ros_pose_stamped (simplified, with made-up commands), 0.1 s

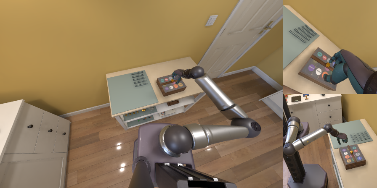R 528 -102 199, 4 -1 -100, 94 34 4, 27, tips 15 18 125, 15 75 125, 7 43 74, -10 40 66, -22 39 59. Base. Camera 9 155 814, 52 2 -86, 4 -100 0
pose: {position: {x: 0.5278, y: -0.1024, z: 0.1992}, orientation: {x: 0.573, y: 0.819, z: 0.008, w: 0.021}}
gripper: {position: 0.0266}
thumb: {thumb_x: 0.0149, thumb_y: 0.0177, thumb_z: 0.1247}
index: {index_x: 0.0153, index_y: 0.0751, index_z: 0.1254}
middle: {middle_x: 0.0067, middle_y: 0.0434, middle_z: 0.0738}
ring: {ring_x: -0.0098, ring_y: 0.0405, ring_z: 0.0658}
little: {little_x: -0.0216, little_y: 0.0394, little_z: 0.0593}
base: {forward: 0.0000, left: 0.0000, turn_left: 0.000}

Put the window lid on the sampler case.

pose: {position: {x: 0.5062, y: -0.0981, z: 0.2093}, orientation: {x: 0.572, y: 0.820, z: 0.006, w: 0.018}}
thumb: {thumb_x: 0.0148, thumb_y: 0.0179, thumb_z: 0.1247}
middle: {middle_x: 0.0067, middle_y: 0.0433, middle_z: 0.0732}
ring: {ring_x: -0.0098, ring_y: 0.0403, ring_z: 0.0655}
little: {little_x: -0.0211, little_y: 0.0392, little_z: 0.0594}
base: {forward: -0.0001, left: -0.0001, turn_left: 0.000}
